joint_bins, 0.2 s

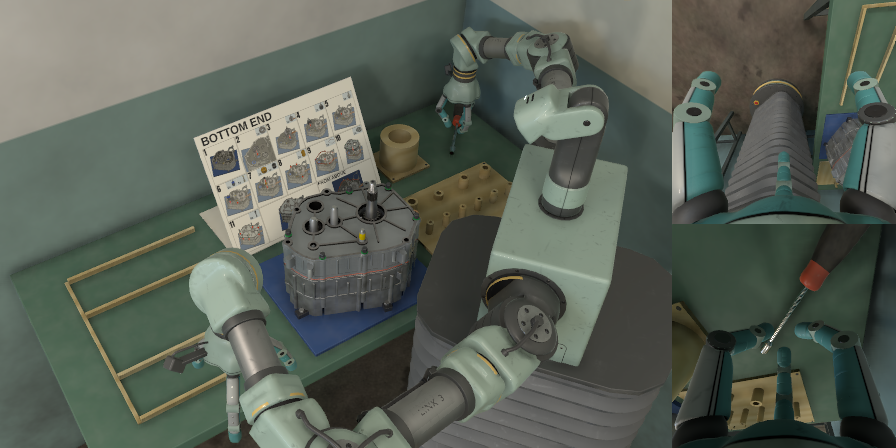R joints 82 84 -110 57 -97 79 -60, 316 -731 48, 0 0 -100, -99 -14 0, 29, tips 0 -22 146, 20 12 146, -19 11 147. L joints 116 67 -97 111 -120 128 -11, 409 367 313, 0 0 -100, 98 -19 0, 142, tips 0 82 146, 71 -41 147, -71 -41 147. Torso joints 352. Base. Camera 53 927 1295, 24 -67 -70, -94 -35 0

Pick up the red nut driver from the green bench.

127 128 128 128 130 126 128 52 128 128 128 128 128 128 128 128 128 128 128 128 128 128 128 128 255 128 128 128 128 128 128 128 128 128 128 128 128 128
